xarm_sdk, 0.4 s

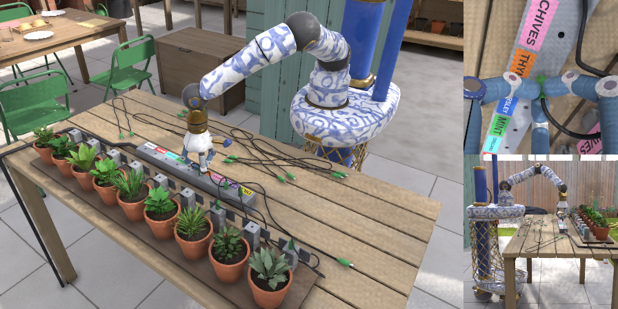R 565 -180 61, 1 1 -100, 99 -13 1, 7, tips 0 -9 132, 10 5 134, -12 6 134. Base. Camera 1185 421 736, -64 -49 -58, -60 80 -1
arm.set_servo_cartesian([565.2, -179.8, 60.8, 179.2, -0.4, 82.7])
arm.set_gripper_position(41)
arm.move_thumb(0.0, -9.5, 132.2)
arm.move_index(10.4, 5.1, 133.7)
arm.move_middle(-11.8, 5.9, 133.8)
base.move(0.0, 0.0, 0.0)

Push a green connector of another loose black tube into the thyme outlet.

arm.set_servo_cartesian([563.5, -179.0, 47.2, 179.5, -0.6, 82.7])
arm.set_gripper_position(0)
arm.move_thumb(0.0, 0.5, 125.3)
arm.move_index(-6.6, -3.9, 120.5)
arm.move_middle(5.2, -3.1, 120.8)
base.move(-0.1, 0.1, 0.0)
